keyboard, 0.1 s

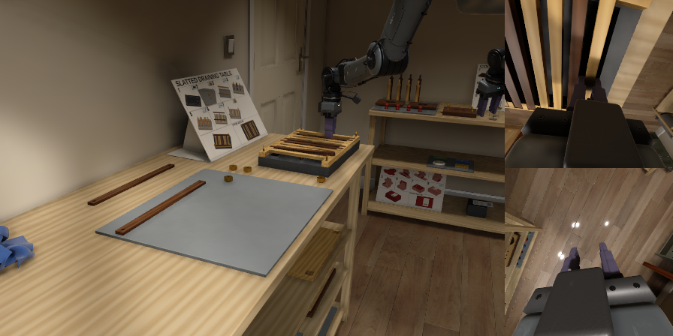R 857 325 1601, 9 94 34, 96 -18 22, 40. L 288 410 1590, 0 100 0, 47 0 88, 16. Base. Camera 469, 0 32 95, 100 0 0

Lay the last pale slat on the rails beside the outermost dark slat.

L> f1 x5
